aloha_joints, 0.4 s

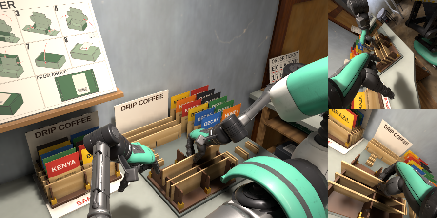R joints 105 22 -99 123 -132 90 -71, 432 47 118, 11 7 -99, 99 -5 11, 4, tips 14 38 124, 24 56 126, 6 57 125, -10 44 56, -22 40 53. L joints 81 94 -63 121 126 -72 -69, 386 284 184, 18 -1 -98, 1 100 -1, 72, tips 15 12 123, 15 -106 124, 6 -44 75, -10 -40 66, -21 -39 59. Torso joints 210. Base. Camera -143 596 784, 69 -50 -52, -58 -81 2
[1.422, 1.649, -1.106, 2.120, 2.192, -1.255, -1.207, 0.75, 0.015, 0.012, 0.123, 0.015, -0.106, 0.124, 0.006, -0.044, 0.075, -0.010, -0.040, 0.066, -0.021, -0.039, 0.059, 1.832, 0.376, -1.728, 2.149, -2.310, 1.565, -1.244, 0.04, 0.014, 0.038, 0.124, 0.024, 0.056, 0.126, 0.006, 0.057, 0.125, -0.010, 0.044, 0.056, -0.022, 0.040, 0.053, 0.210, 0.000, 0.000, 0.000]

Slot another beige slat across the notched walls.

[1.422, 1.649, -1.106, 2.120, 2.192, -1.256, -1.206, 0.75, 0.015, 0.012, 0.123, 0.015, -0.106, 0.124, 0.006, -0.044, 0.075, -0.010, -0.040, 0.065, -0.021, -0.039, 0.059, 1.833, 0.376, -1.728, 2.149, -2.311, 1.565, -1.244, 0.09, 0.014, 0.036, 0.124, 0.023, 0.060, 0.125, 0.006, 0.060, 0.125, -0.010, 0.043, 0.059, -0.022, 0.040, 0.056, 0.210, 0.000, 0.000, 0.000]
